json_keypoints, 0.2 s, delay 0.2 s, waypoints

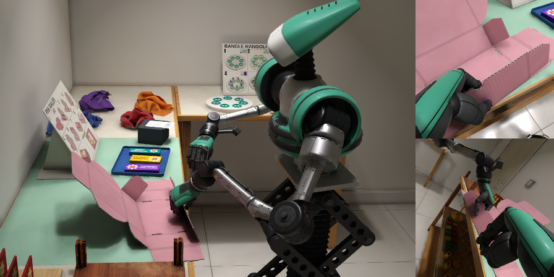R 313 -200 875, 20 43 -88, 37 80 48, 0, tips 11 38 120, 21 46 124, 4 50 125, -13 51 121, -28 53 109. L 396 -19 826, -20 -38 -90, -97 17 14, 0, tips 18 -44 120, 21 -56 126, 4 -52 123, -12 -48 120, -27 -52 109. Base. Camera 627 1631 1688, -17 -92 -35, -99 17 3
{"right": {"points": [289.0, -251.6, 980.9, 309.3, -207.7, 870.7, 316.7, -191.7, 880.2], "thumb": [11.1, 38.4, 119.6], "index": [21.4, 45.7, 124.0], "middle": [3.5, 50.3, 124.8], "ring": [-12.6, 50.9, 121.5], "little": [-27.8, 52.6, 109.2]}, "left": {"points": [419.6, 26.9, 934.0, 386.2, -17.4, 827.2, 405.7, -20.9, 824.4], "thumb": [18.5, -44.1, 120.0], "index": [21.0, -56.2, 126.2], "middle": [4.0, -52.5, 123.2], "ring": [-11.8, -48.3, 120.0], "little": [-27.4, -51.7, 108.9]}, "base": [0.0, 0.0, 0.000]}

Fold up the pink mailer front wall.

{"right": {"points": [287.3, -252.5, 978.9, 307.7, -209.2, 868.3, 315.2, -193.0, 877.9], "thumb": [16.9, 67.5, 104.9], "index": [19.8, 31.7, 116.0], "middle": [4.7, 41.0, 120.1], "ring": [-12.6, 51.0, 121.5]}, "left": {"points": [420.3, 27.3, 933.6, 386.0, -16.3, 826.8, 405.5, -19.8, 823.8], "thumb": [20.4, -71.8, 103.4], "index": [19.0, -29.4, 112.8], "middle": [4.7, -46.5, 119.9], "ring": [-11.5, -46.3, 119.2], "little": [-27.5, -51.6, 108.9]}, "base": [0.0, 0.1, 0.000]}
